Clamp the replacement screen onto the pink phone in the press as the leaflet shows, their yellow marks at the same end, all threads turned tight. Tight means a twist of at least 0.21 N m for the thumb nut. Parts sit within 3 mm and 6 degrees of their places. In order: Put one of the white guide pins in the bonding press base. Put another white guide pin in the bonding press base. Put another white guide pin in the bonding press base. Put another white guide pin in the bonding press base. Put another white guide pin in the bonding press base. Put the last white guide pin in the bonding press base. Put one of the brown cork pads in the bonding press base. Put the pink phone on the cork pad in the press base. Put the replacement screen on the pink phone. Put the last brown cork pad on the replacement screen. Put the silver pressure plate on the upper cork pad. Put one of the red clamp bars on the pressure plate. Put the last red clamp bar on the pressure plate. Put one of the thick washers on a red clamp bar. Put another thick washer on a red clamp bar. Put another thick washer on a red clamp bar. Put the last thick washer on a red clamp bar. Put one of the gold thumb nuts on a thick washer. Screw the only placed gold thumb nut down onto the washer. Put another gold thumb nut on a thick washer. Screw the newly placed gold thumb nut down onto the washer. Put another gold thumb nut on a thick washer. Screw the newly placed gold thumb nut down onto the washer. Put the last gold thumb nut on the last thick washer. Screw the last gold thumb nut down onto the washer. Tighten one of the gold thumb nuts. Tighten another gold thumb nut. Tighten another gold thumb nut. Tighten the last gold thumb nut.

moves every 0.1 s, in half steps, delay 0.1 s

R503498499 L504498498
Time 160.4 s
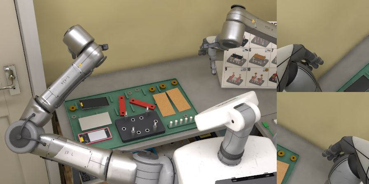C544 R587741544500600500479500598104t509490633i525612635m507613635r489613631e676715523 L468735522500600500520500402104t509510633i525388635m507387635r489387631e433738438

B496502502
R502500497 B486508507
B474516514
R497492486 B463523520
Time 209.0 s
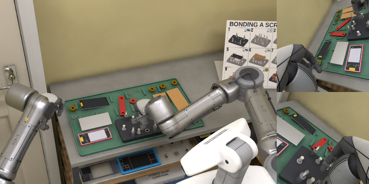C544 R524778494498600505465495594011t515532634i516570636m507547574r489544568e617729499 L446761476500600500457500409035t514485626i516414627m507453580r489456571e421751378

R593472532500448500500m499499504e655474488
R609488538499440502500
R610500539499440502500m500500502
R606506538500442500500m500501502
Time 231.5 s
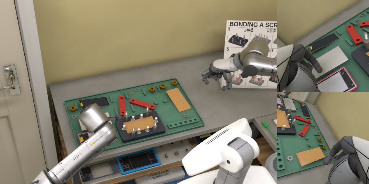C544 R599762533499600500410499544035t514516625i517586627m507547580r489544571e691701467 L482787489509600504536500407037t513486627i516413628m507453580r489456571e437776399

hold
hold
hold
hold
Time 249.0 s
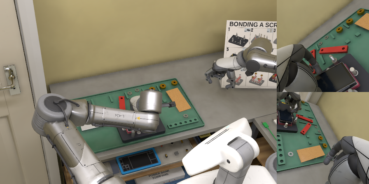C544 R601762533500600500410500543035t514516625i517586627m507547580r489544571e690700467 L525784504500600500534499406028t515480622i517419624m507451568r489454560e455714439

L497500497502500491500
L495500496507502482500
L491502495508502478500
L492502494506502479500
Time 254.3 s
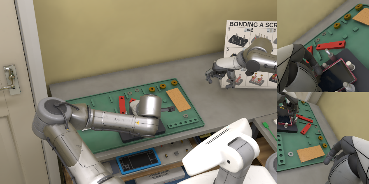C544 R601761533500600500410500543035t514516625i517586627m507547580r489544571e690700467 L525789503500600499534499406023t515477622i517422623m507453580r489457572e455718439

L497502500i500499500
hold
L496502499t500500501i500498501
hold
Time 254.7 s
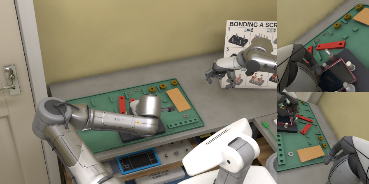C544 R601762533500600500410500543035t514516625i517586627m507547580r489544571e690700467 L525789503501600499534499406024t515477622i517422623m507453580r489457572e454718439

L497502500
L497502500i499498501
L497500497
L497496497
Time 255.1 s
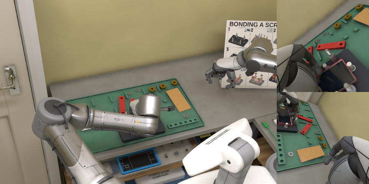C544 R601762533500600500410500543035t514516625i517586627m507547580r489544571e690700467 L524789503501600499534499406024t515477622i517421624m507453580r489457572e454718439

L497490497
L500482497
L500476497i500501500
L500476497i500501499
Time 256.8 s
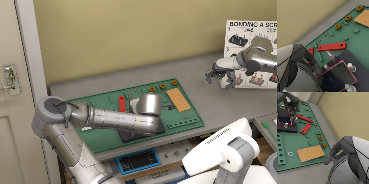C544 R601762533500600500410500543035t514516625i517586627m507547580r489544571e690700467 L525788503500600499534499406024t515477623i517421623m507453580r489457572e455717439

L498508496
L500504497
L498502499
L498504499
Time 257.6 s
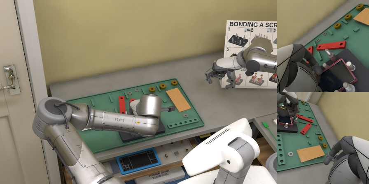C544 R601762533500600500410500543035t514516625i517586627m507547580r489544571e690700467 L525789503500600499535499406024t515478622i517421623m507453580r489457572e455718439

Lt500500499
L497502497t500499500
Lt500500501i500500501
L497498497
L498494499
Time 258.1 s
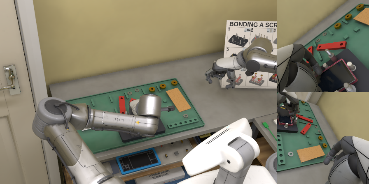C544 R601762533500600500410500543035t514516625i517586627m507547580r489544571e690700467 L524789503500600499535499406024t515477622i517421623m507453580r489457572e455718439

L498490499
L500482497
L498478496
L500476497e503484500
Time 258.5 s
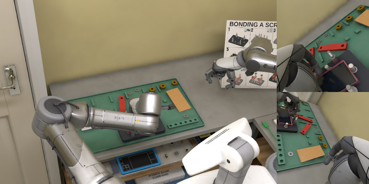C544 R601762533500600500410500543035t514516625i517586627m507547580r489544571e690700467 L524786503500600499535499406024t515478622i517421624m507453580r489457572e455717439

L500480497e503482500
L500488497
hold
hold
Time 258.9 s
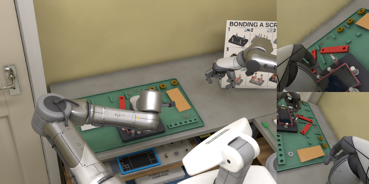C544 R601762533500600500410500543035t514516625i517586627m507547580r489544571e690700467 L524783503500600499535499406024t515478622i517421624m507453580r489457572e455713439

hold
L498504499
L498508499
L500510497
L500510497
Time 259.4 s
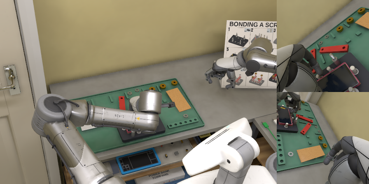C544 R601762533500600500410500543035t514516625i517586627m507547580r489544571e690700467 L524785504500600499535499406024t515478622i517421624m507453580r489457572e455714439

L500512497
L500510497
L500510497
L500510497
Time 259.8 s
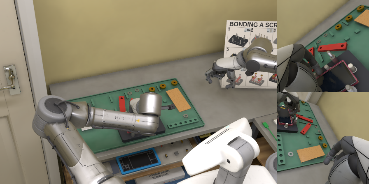C544 R601762533500600500410500543035t514516625i517586627m507547580r489544571e690700467 L524788503500600499535499406024t515478622i517421624m507453580r489457572e455717439

L498508496
L497504497
L497502497
hold
L498504499
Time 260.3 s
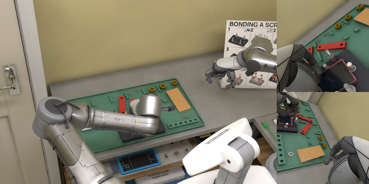C544 R601762533500600500410500543035t514516625i517586627m507547580r489544571e690700467 L524789504500600500535500406024t515478622i517421624m507453580r489457572e455718439

L497504500
hold
L497502500t500499500i500499500
L496502502
Lt500499500
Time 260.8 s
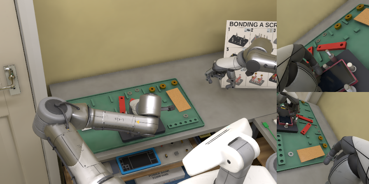C544 R601762533500600500410500543035t514516625i517586627m507547580r489544571e690700467 L524789504500600499535499406024t515478622i517422623m507453580r489457572e455718440

hold
L498498496
L498494496
L498488499
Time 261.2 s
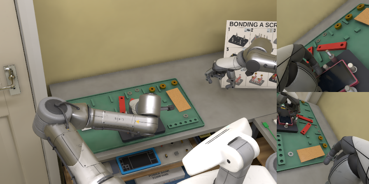C544 R601762533500600500410500543035t514516625i517586627m507547580r489544571e690700467 L524789504500600499535499406024t515477622i517421623m507453580r489457572e455718440

L500482497
L500478497
L500476497
L500478497
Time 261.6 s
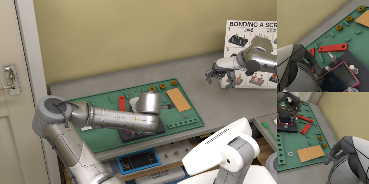C544 R601762533500600500410500543035t514516625i517586627m507547580r489544571e690700467 L524786504500600499535499406024t515477622i517421623m507453580r489457572e455716439

hold
hold
L498498499
hold
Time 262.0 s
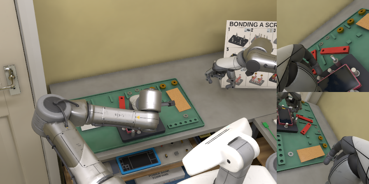C544 R601762533500600500410500543035t514516625i517586627m507547580r489544571e690700467 L524783504500600499535499406024t515477622i517421623m507453580r489457572e455714439

R497498497500498500500t500499500 L498496496
R486506501503490500500 L495484496e500486497
R473514504503482500500 L491468495500502500500e490476490
R457524509503470500500 L472460490500508500500e473474473
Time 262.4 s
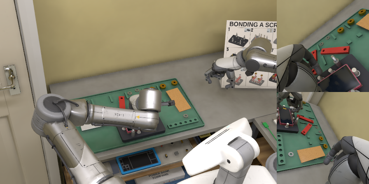C544 R599763534500600501408499538035t514515625i517586627m507547580r489544571e688701469 L524781504500600499535499406024t515477622i517421623m507453580r489457572e454711438

R443534513506460499500 L448458481501514498500e454474452
R428542516507452498500 L422464472501522498500
R418548518507444498500 L403472464498528499500
R415552518507440498500 L391478460498532499500
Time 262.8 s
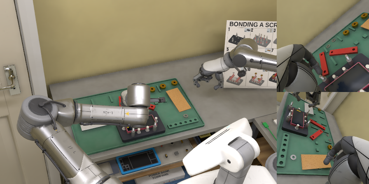C544 R586771538500600504400500507035t514515625i517586627m507547580r489544571e675709482 L511773500500600500522500402024t515477622i517421623m507453580r489457572e440707422

R419552519508442499500 L386478459500532500500e427486384
R429546517507448501500 L386478459500532500500e440480381
R442540514506456499500 L386476459500534500500e451478380
R460534508506472499500 L386476459500534500500e465480388
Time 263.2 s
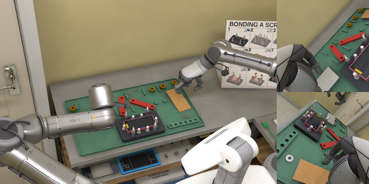C544 R569782542498600508406501466035t514515625i517586627m507547580r489544571e656720494 L486769491500600500497500400024t515477622i517421623m507453580r489457572e426703395

R476526504503484500500 L388476460500532500500e477480401
R492514501 L392476461500532500500e486482416
L398478463500532500500e492486431
L412482469500526500500e497490453
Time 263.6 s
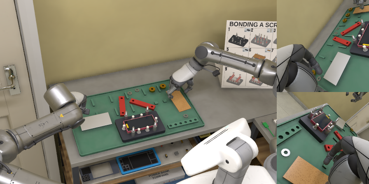C544 R564787543497600509410501456035t514515625i517586627m507547580r489544571e651722495 L462764483501600500473500404024t515477622i517421623m507453580r489457572e422699375

L426484473500522500500
L447488480499518502500
L465490486499512502500
L484494492499506502500
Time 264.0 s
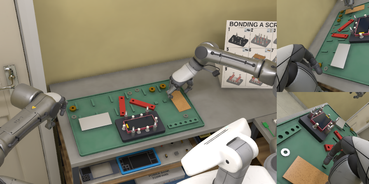C544 R564787543497600509410502456035t514515625i517586627m507547580r489544571e651722495 L447762478501600500459501409024t515477622i517421623m507453580r489457572e422698368

hold
hold
hold
hold
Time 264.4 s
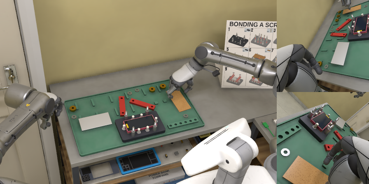C544 R564787543497600509410502456035t514515625i517586627m507547580r489544571e651722495 L446761477501600500457500410024t515477622i517421623m507453580r489457572e422698368

hold
R504500498
L504500498
hold
hold
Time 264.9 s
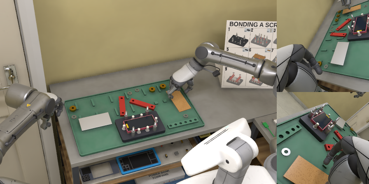C544 R565787543497600509410502456035t514515625i517586627m507547580r489544571e651723495 L446761477500600500457500410024t515477622i517421623m507453580r489457572e422698368

hold
R504512498502500501500
R505528497
R504532498
R501524498t501502498i500498498
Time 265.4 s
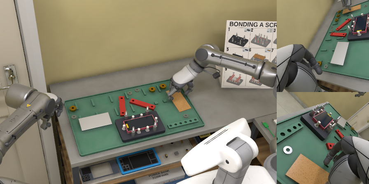C544 R565791543497599510410501456035t514515625i517586627m507547580r489544571e652725495 L446761477501600500457500410024t515477622i517421623m507453580r489457572e422698368

R501516498t501505497i500495497
R501508498i500495497
Rt500500502i500499500
R503502500t500504502i501496500m500500498r500500499
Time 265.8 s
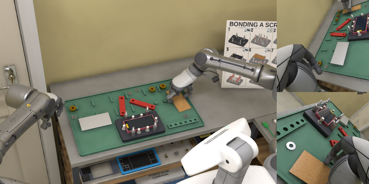C544 R565794543497599510410501456032t514517623i516583624m507547580r489544571e651727495 L446761477500600500457500410024t515477622i517421623m507453580r489457572e422698368

Rt500505502m500500497r500500497
Rt500505500i500495499m500500496
Rt500505499m500500497r500500497
R501502498t500504499m500500497r500501497
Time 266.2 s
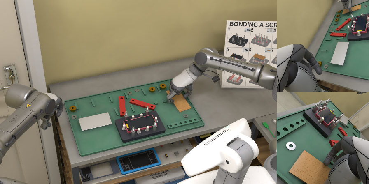C544 R565794543497599510410501456031t514518625i517583624m507547577r489544568e651727495 L446761477500600500457500410024t515477622i517421623m507453580r489457572e422699368

R501500498
hold
R501498498
R501496498t500504500m500501499
hold
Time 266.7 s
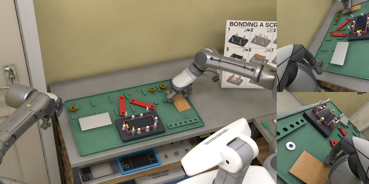C544 R565794543497599510410501456031t514518624i516582624m507547574r489545566e651727495 L446761477501600500457500410024t515477622i517421623m507453580r489457572e422699368

R503492497t500506499i501495498m500501498r500500499
R503480497t500507499i501494498m500500498r500500498e493484502
R503466500t500508498i501493498m500500498r500501497e494478501
R501446498t500509498i501492498m500500498
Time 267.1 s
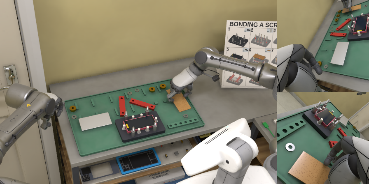C544 R565792543497599510410501456031t514518624i516582624m507548572r489545564e652723495 L446762477500600500457500410024t515477622i517421623m507453580r489457572e422699368

R499432494500502500500t500509498i501491498m500501497r500501498
R490426487500516500500t500509499r500501498
R479426478497532500500t500509499
R464450462496548502500t500509499m500500499e515450489
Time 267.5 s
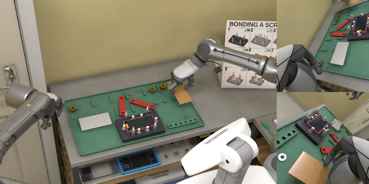C544 R564779543497599510408502461032t514518624i516582624m507549569r489546561e653718494 L446762477501600500457500410024t515477622i517421623m507453580r489457572e422699368

R453478454496558502500t500510498e510448488
R447494448497562503500t500510498e500452490 L501498498
R444498446497564503500t500510498
R443498443496564505500t500510498
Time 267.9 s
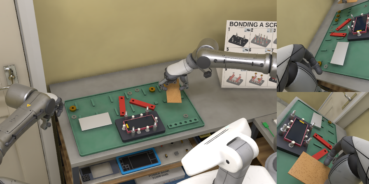C544 R553773532501600507400501506031t514518624i516582624m507549568r489547561e655704491 L446761477501600500457500410024t515477622i517421623m507453580r489457572e422699368

R444500442496564505500t500510498
R443500443497564503500t500510498
R444500446496566505500t500510498
R444498446498566506500t500510498
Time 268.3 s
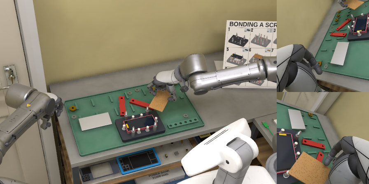C544 R541772520502600504415500552031t514518624i516582624m507549568r489547561e647704494 L446761477500600500457500410024t515477622i517421623m507453580r489457572e422699368

R445498447497564503500t500510498
R446504446496564502500t500510498
R449512448496562502500t500509498e395504512
R461530460499546502500t499509498e413514509
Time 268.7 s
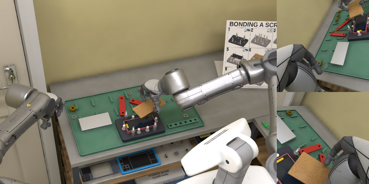C544 R530773510501600501444500583031t514518624i516582624m507549568r489547561e633706497 L446761477500600500457500410024t515477622i517421623m507453580r489457572e422698368

R473548473499526502500t499510499e435532506
R489548485500512500500t499510499
R501538496t499510498
R504518498t499509498
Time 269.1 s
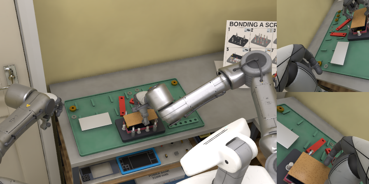C544 R523782504500600500466500594031t514518625i516582624m507549568r489547561e618712498 L446762477501600500457500410024t515477622i517421623m507453580r489457572e422698369

Rt499509498
R501498498t499509498
Rt499509498
R503498500499500502500t499510498
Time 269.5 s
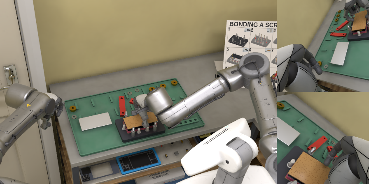C544 R523784504500600500466500594031t514518624i516582624m507549568r489547561e618713498 L446761477501600500457500410024t515477622i517421623m507453580r489457572e422698368

R504500501494498508500t499510498
R507502501490498515500t499509498
R507504501493498512500t499509498
R504508501t499509498
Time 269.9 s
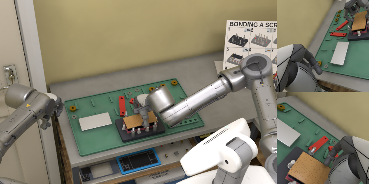C544 R524784504494600495465502594031t514518624i516582624m507549568r489547561e624715499 L446761477501600500457500410024t515477622i517421623m507453580r489457572e422698368

R501506498t499510498
R500506497t499510498
R501506498t499510498
R503506500t499510498
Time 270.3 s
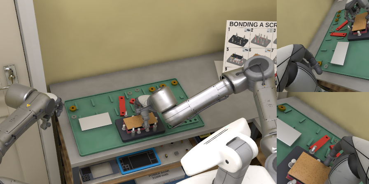C544 R523786504493600495464503593031t514518624i516582624m507549568r489547561e623717499 L446762477501600500457500410024t515477622i517421623m507453580r489457572e422698368

R504506498t499509498
R504508498t499509498
R503506500t499510498
R501502498t499510499
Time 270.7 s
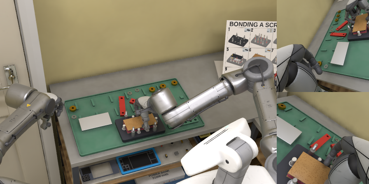C544 R524788504493600494464503593032t514518624i516582624m507549568r489547561e623718499 L446761477501600500457500410024t515477622i517421623m507453580r489457572e422698368

Rt499510499
Rt499510498
R503498500t499509498
Rt499509498
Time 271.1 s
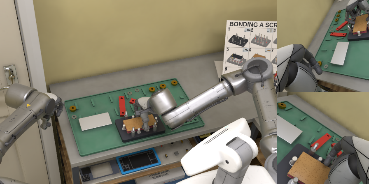C544 R524788504493600495464503593031t514518625i516582624m507549568r489547561e623718499 L446761477501600500457500410024t515477622i517421623m507453580r489457572e422698368

Rt499509498
Rt499509498
Rt499505499i501495499 Lt499504500i499497500
R503498497501500498500t500500501i500500501 Lt498507503i499493503
Rt500499501i500501501 Lt498509506i500491507
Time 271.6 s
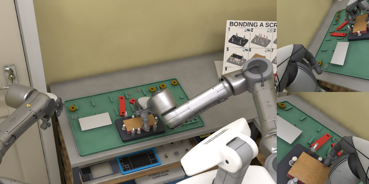C544 R524788504493600495464503593032t514518624i517582624m507549568r489547561e623718499 L446761477501600500457500410027t515479622i516419624m507453580r489457572e422698368

R501498498t500499501
Rt500498501i500502501 Lt499504503
R503496500
Rt500499501i500501501 L507502504502496501500
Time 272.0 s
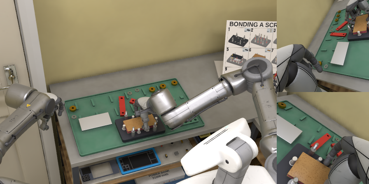C544 R524788504494600495464502593034t514516626i517584626m507549568r489547561e623718499 L446761477501600500457500410039t513487629i517411630m507453580r489457572e422698368

R501494498i500501501m500499502r500499502 L518510512503490500500
R504486498i500501501m500499506r500498505 L534518525504480501500
R506474499t500500499i500501501m500498508r500497507e500478497 L545528537507470501500
R516460506500498500500m500499508r500498507 L560538547508460499500
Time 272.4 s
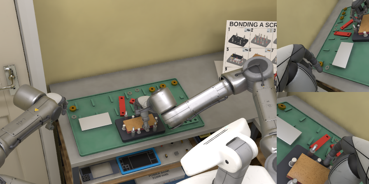C544 R524785504494600495464502593034t514516626i516585627m507547574r489544566e623715499 L452766483500600503471503404039t513488628i517411630m507453580r489457572e422700373

R532448511500492500500t500499499i500501500m500500505r500499505 L575548557510452500500
R559450520501484498500m500501503 L585552567513448500500
R587462530501476498500 L588554569516446500500
R605470537501470498500r500500501e624476472 L582550564516450500500
